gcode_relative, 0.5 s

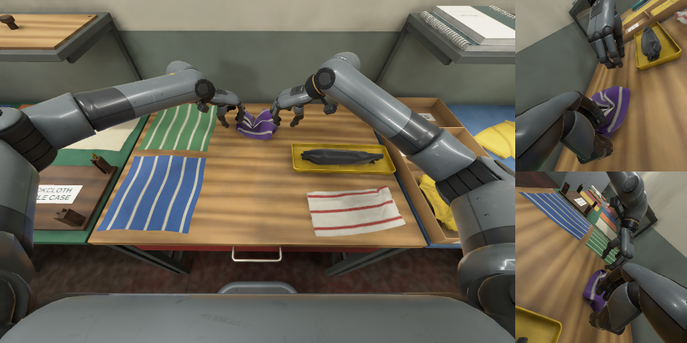R 625 -93 875, 14 1 -99, 25 97 5, 30, tips 17 23 124, 26 70 125, 6 70 125, -13 40 67. L 666 88 841, 3 -4 -100, -54 84 -5, 30, tips 17 -23 123, 26 -70 125, 6 -70 125, -13 -40 67. Base. Head 0 55. Camera 123 0 1307, 57 0 -82, 0 -100 0

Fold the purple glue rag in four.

T1 G91 G1 X0.0 Y0.0 Z0.0 A0.0 B0.0 C0.0 S30.5
T2 G91 G1 X1.6 Y-5.3 Z-17.9 A0.0 B0.0 C0.0 S30.7
